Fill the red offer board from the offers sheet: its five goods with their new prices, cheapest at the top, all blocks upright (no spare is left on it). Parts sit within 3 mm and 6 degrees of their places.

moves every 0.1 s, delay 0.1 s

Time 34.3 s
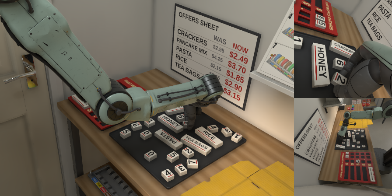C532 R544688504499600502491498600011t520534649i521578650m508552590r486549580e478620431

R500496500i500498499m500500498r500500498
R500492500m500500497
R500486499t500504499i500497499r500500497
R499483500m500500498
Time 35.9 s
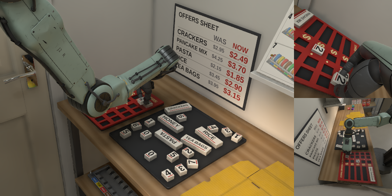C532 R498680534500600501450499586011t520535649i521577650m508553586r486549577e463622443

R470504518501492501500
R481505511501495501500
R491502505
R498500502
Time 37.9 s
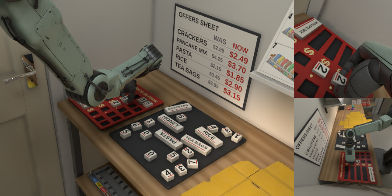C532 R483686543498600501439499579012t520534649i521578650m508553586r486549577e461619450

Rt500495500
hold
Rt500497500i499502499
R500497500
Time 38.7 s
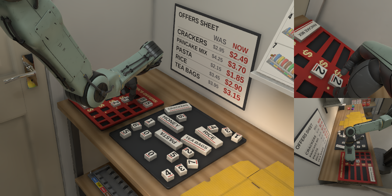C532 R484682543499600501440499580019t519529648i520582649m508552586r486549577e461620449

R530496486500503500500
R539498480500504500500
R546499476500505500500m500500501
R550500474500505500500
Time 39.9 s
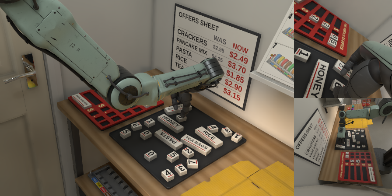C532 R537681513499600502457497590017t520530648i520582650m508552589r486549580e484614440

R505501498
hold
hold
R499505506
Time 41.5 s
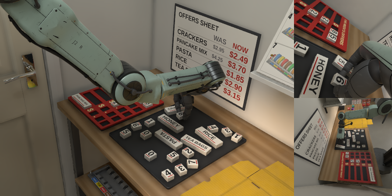C532 R539684514500600501458498591012t519533649i521576650m508552587r486549578e486611442

R495492501500509501500
R491496502500517500500
R487497503500525500500
R484499503500529500500
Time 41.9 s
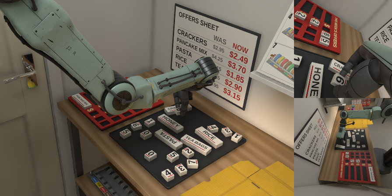C532 R536680515500600501477499597012t519533649i521576650m508552587r486549577e480617438

R483500503500530500500
R484500503501529499500
R485500504501528499500
R486500504500527500500
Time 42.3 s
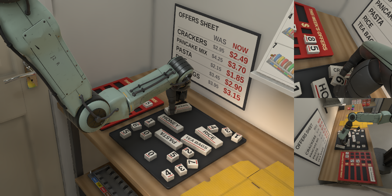C532 R529680517500600502522498597012t519533649i521576650m508552587r486549577e463626431

R486500504500526500500
R486500504500525499500
R486501503500524499500
R487501503500525500500
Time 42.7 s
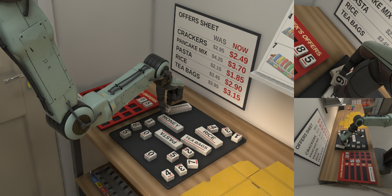C532 R523680519501600502559498581012t519533649i521576650m508552587r486549577e452630427

R487500503500525500500
R487500503500525500500
R486501504500525500500
R486500504499526500500
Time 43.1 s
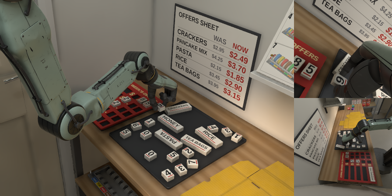C532 R517680520502600502585498553012t519533649i521576650m508552587r486549577e447630427

R485500504499527500500
R485500504500529500500
R484500504499531500500
R482501505499533501500
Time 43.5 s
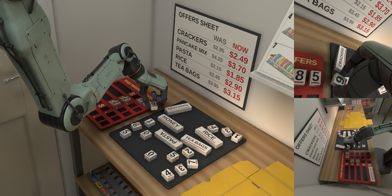C532 R510680522503600501599497512012t519533649i521576650m508552587r486549577e445629433

R481500506499535501500
R481500505499536501500
R481500505499536501500
R482501505499535501500
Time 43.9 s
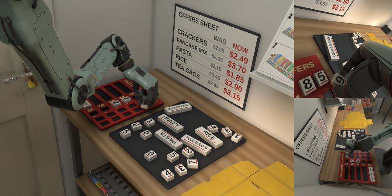C532 R502680525503600500591498459012t519533649i521576650m508552587r486549577e446623449

R484501504499531501500
R487503503499524502500
R491505502499517502500
R495504501499509501500
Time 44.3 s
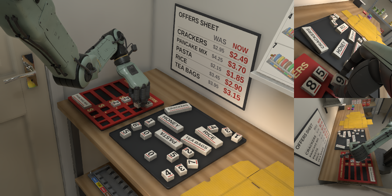C532 R496681527502600499566498425012t519533649i521576650m508552587r486549577e449614464

hold
R499500499500501501500
hold
hold
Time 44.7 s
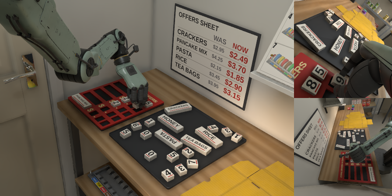C532 R495682527502600498561498421012t519533649i521576650m508552587r486549577e449612467

R501503499501500502500
R501508498503502503500
R501509498
R500508498501501501500
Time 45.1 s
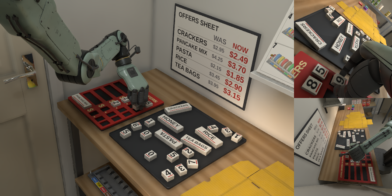C532 R495684526499600501560501420012t519533649i521576650m508552587r486549577e450612466

R500505500
hold
hold
Rm500500499r500500499
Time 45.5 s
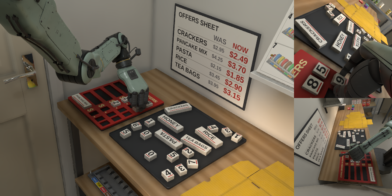C532 R495686526499600501559502420012t519533649i521576650m508552587r486549577e451612466

Rt500501500i500499500
Rt500499500i500501500m500500501r500500501
Rm500500501r500500501
Rt500499500
Rt500499500i500502500
Rt500498500i499503500
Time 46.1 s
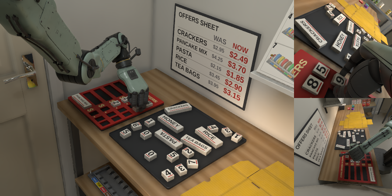C532 R495686526499600501559502420013t519532649i521576650m508553587r486549577e450612466

Rt500496500i499505500
Rt500498500i499505500
Rt501500500m500500501r500500501
Rt500502500i500501500m500500502r500500502
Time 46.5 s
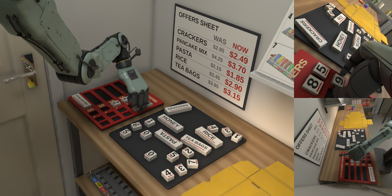C532 R495686526499600501559502420019t519529649i520581650m508553587r486549577e450612466

R500495500
R499488501
R501487498t500497500i499503500
R505491492499499501500t500493500i499507500
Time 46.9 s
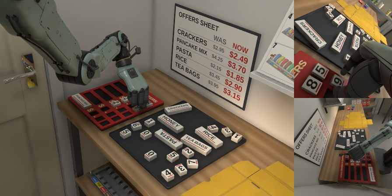C532 R495683527499600502559502420017t519530649i520582650m508552589r486549579e450612466

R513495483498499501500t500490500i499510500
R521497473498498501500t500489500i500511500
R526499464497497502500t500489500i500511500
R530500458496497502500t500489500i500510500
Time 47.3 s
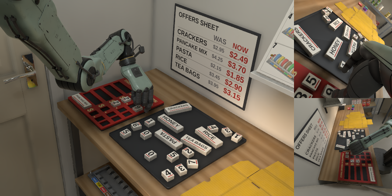C532 R500680519497600500561501421032t519521649i519592650m508553589r486549579e451617460

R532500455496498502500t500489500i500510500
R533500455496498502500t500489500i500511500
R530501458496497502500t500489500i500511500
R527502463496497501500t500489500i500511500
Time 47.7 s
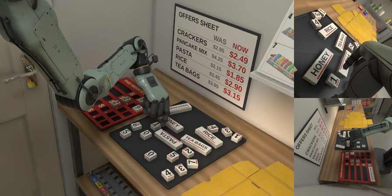C532 R513680499493600494564500423053t519507649i519606650m508553589r486549579e454623447

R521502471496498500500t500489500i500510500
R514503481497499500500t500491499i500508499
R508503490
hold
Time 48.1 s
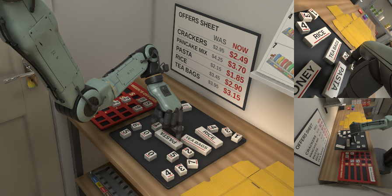C532 R522681485491599490567498425075t519492649i519620650m508553589r486549579e455625440

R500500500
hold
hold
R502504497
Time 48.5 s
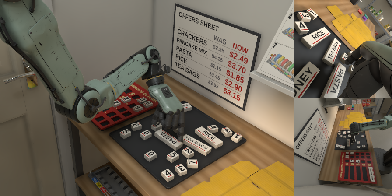C532 R523681484491599489567498426077t519490648i519622649m508553589r486549579e455625439

R505509493
R504513493
R501515496i500499500
R500512499t500506501i500495501
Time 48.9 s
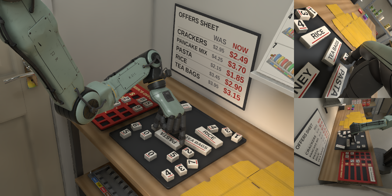C532 R524685482491599489567498425077t519490648i519622649m508553589r486549579e456626438

R500509500500500500500t505508501i500494500
Ri500495500
R500499501t501503501i500496501r500500499
R500496500m500500497r500500497
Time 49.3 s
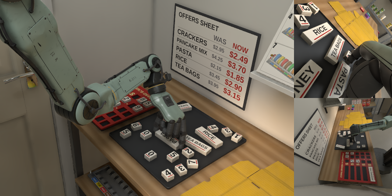C532 R524688482490599489567499426073t518493648i519619649m508553589r486549579e456626438

R500493499i501496502m500500496r500500496
R500489499
R500484500t499504501m500500497r500501498
R498485503500497500500
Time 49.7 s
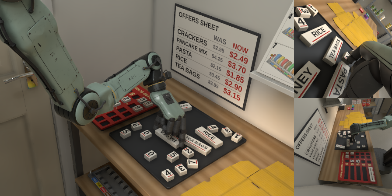C532 R524685481491599489567498426074t519492649i520619650m508553585r486549576e455626437

R496490506500494500500
R492494513499487500500
R487496521499479500500
R483498528500472500500
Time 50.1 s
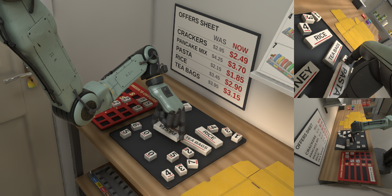C532 R522680485492599488575498433074t518492649i520619650m508553584r486550575e453627437

R480500533501467500500
R479500534501465500500
R479500535501464500500
R479500535501464500500
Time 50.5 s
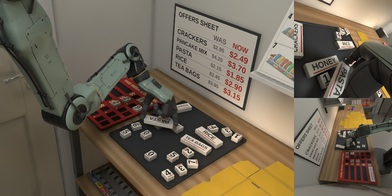C532 R515680499499599485597498476074t518492649i520619650m508553584r486550575e447629433

R479500535501464500500
R478500535501464501500
R479500535501464501500
R479500534502464501500
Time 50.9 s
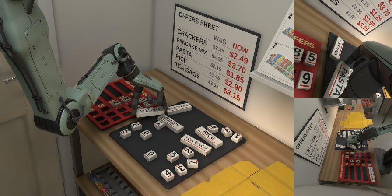C532 R506680515506599486595498531074t518492649i520619650m508553584r486550575e443630430

R479500534502464501500
R480500534501465501500
R481500533501466501500
R481500533502466501500
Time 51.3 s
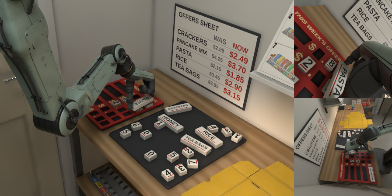C532 R498680531512599491564499576074t518492649i520619650m508553584r486550575e443630430

R482499532502467501500
R482499531501468501500
R482499531501468501500
R482500532501467502500
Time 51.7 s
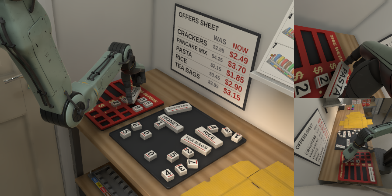C532 R490680546515599498519499598074t518492649i520619650m508553584r486550575e447628437

R483500532501467502500
R484499531501468501500
R484500529501470501500
R485501526500473502500
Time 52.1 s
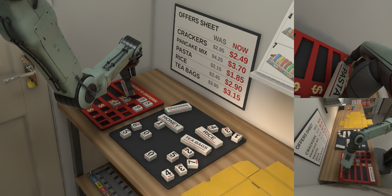C532 R482680561514599506469499595074t518492649i520619650m508553584r486550575e454621452

R489502520500480502500
R493503513501486501500
R496503506501492501500
hold
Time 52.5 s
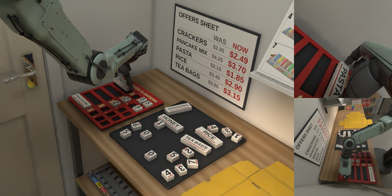C532 R477682570511599510440499580074t518492649i520619650m508553584r486550575e460610466

hold
hold
R501504501
R502508501500501501500
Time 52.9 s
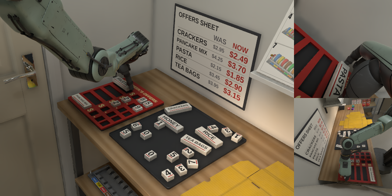C532 R477682570510599510438498578074t518492649i520619650m508553584r486550575e460609467

R501507501
R500505500
R500504500
R500502500
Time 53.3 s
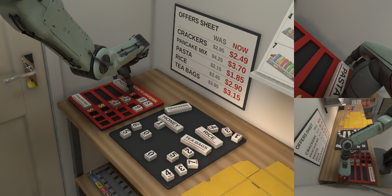C532 R478685571509599510439497579074t518492649i520619650m508553584r486550575e461608468

R500501500
hold
hold
hold
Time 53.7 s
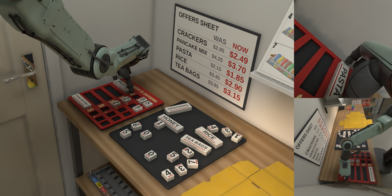C532 R478686571509599510439497579074t518492649i520619650m508553584r486550575e461608468

R500500499t501502500i500498500
Rt500499500i500499500
Ri500501500
hold
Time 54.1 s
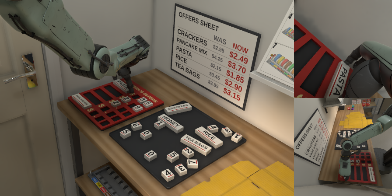C532 R478686571509599510439497579075t518492648i520619650m508553584r486550575e461608468

Rt500499500i500501500
Rt500498499i500503499m500500502r500499502
Rt501498499m500500504r500499503
Rm500500505r500499504
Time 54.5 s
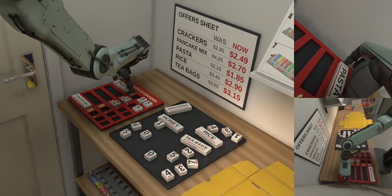C532 R478686571509599510439497579078t518490648i520622649m508553585r487549576e461608468

Rt501499500
Rr500500502
hold
Rm500500501
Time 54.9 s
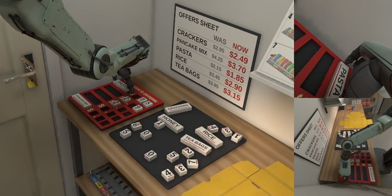C532 R478686571509599510439497579080t519489648i520623649m508553589r487548579e461608468

hold
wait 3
R500496500
R500489500
R500487496499500500500t500506501i499493501
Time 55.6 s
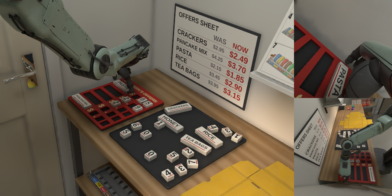C532 R478685571509599510439497579080t519489648i520623649m508553590r486548580e461608468

R501490490t500510501i499490501
R504494479t500512500i500488500
R506497464499499501500t500511500i500490500
R508499451498498502500t500510500i500490500
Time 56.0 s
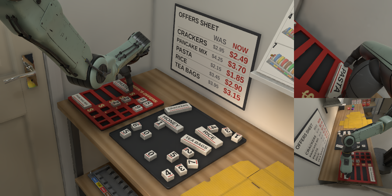C532 R478681564509599510439498579061t519501649i519610650m508553590r486548580e459613462

R509500443498498503500t500510500i500490500
R510501438498499503500t500511500i500489500
R510501437497499502500t500510500i500489500
R509501437496498502500t500510500i500489500
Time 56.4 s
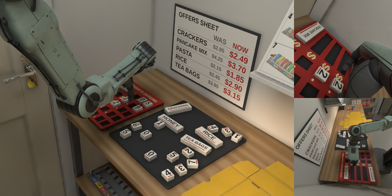C532 R481680534505600508437497577039t519515649i519595650m508553590r486548580e454626438

R509501438497498503500t500509500i500490500
R510501438497499503500t500509500i500495500
R510501437496499502500t500510500i500495500
R509501441496498502500t500499500i500498500
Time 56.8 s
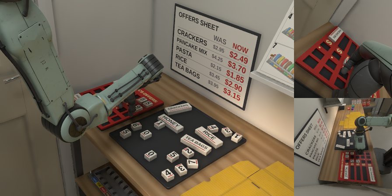C532 R484680510502600505436497576025t519525649i519587650m508553590r486548580e450630425

R508502448497498502500t501501499i501494499m500500498r500500498
R507503459497499502500t500501500i500498500m499500500r500500501
R505504471t500502500r500500501
R503503484t500503500i500498500m500500499r500500499
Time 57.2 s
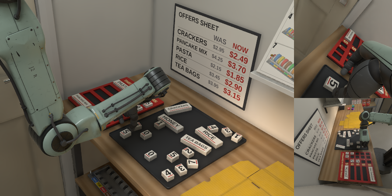C532 R486681488499600503434497575021t520527649i520583650m508552589r487548579e444633415

R501502494t500501500i500499500m500500501r501500500
Rt500501500i500499500m500500501r500500501
Rt500503500i500497500m500500499r500500499
R500500500t500501500i500499500m500501500r499500500
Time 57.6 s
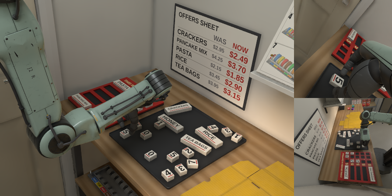C532 R486682486499600502434498575019t520529649i520582650m508552589r487548580e443633413

R498503502t500501500m500500501
R496509507i500501500r500500501
R496513508
R498515504
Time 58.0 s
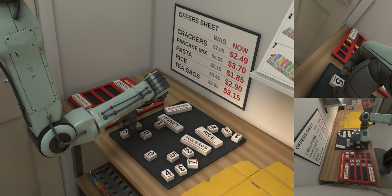C532 R485684488498600502434498575017t520530649i520581650m508552590r486548580e443633414

R500512501t500503500i500496500
R500506499t499505500i500495500
Ri500495500
Rt500505500i501495500
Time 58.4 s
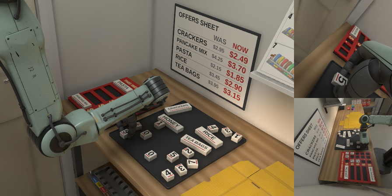C532 R485688488498600502434498575012t519534649i520578650m508552590r487548580e443633414

R500497500t500501500i500498500
R500493500i500498499m500500498r500500499
R500489500t501501499m500500497r500500498
R500485500t501502499r500500497
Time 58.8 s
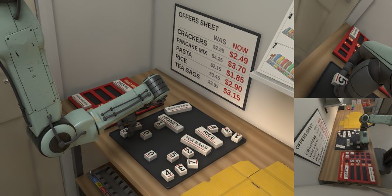C532 R485686488499600502434498575011t519534649i521577650m508552589r487548579e443633414

R499485503i500499500m500500498
R496489508
R491493517499501500500
R486497528500502500500
